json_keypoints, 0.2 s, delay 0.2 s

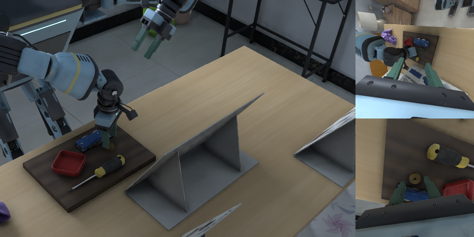R 505 1 842, 1 -1 -100, 49 -87 1, 48. L 457 170 1080, 0 -67 -74, 11 73 -67, 55. Base. Camera 1439 -730 1895, -52 58 -63, 70 71 8
{"right": {"points": [503.7, 2.1, 961.6, 488.0, 31.0, 841.3, 521.5, -28.3, 841.9]}, "left": {"points": [457.6, 251.2, 1168.8, 461.3, 197.9, 1055.0, 453.4, 142.7, 1105.4]}, "base": [0.0, 0.0, 0.000]}

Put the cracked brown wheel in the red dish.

{"right": {"points": [504.2, 1.8, 938.7, 488.4, 30.6, 818.3, 521.9, -28.7, 819.0]}, "left": {"points": [457.5, 251.1, 1168.8, 461.2, 197.8, 1054.9, 453.3, 142.6, 1105.4]}, "base": [0.0, -0.1, 0.000]}
